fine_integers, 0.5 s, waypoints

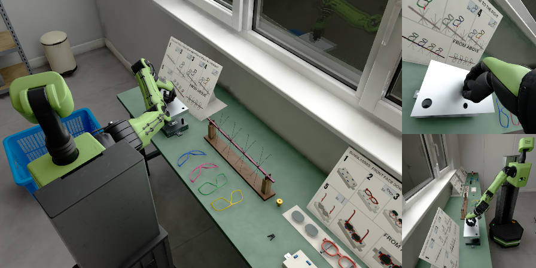R 454 -615 137, -1 7 -100, -52 -85 -6, 17, tips 16 30 124, 24 62 125, 6 62 125, -10 43 56. Base. Camera -637 134 1151, 54 -48 -69, -69 -73 -3
45418,-61545,13728,-29604,8214,396,1682,1585,3034,12354,2432,6225,12482,636,6207,12481,-989,4268,5566,0,0,0

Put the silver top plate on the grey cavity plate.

45138,-60142,12021,-29502,8648,522,170,1713,4760,11793,2248,5292,12184,581,5467,12158,-986,4246,5602,-1,0,-2
